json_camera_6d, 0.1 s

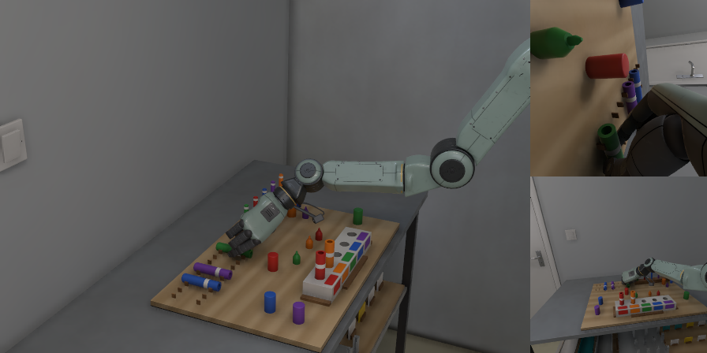R -72 181 1783, -64 54 55, -42 36 -84, 7, tips 20 37 148, 22 74 151, 8 52 87, -14 49 77. Base. Camera 899, 0 -92 -39
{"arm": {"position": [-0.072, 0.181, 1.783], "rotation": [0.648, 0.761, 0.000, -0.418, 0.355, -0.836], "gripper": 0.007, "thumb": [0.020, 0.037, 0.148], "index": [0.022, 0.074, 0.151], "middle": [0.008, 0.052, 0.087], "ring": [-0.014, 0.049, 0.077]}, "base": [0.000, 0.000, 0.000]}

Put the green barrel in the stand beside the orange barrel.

{"arm": {"position": [-0.072, 0.180, 1.783], "rotation": [0.649, 0.761, -0.001, -0.418, 0.355, -0.836], "gripper": 0.000, "thumb": [0.021, 0.049, 0.145], "index": [0.024, 0.060, 0.146], "middle": [0.008, 0.052, 0.083], "ring": [-0.014, 0.049, 0.073]}, "base": [0.000, 0.000, 0.000]}
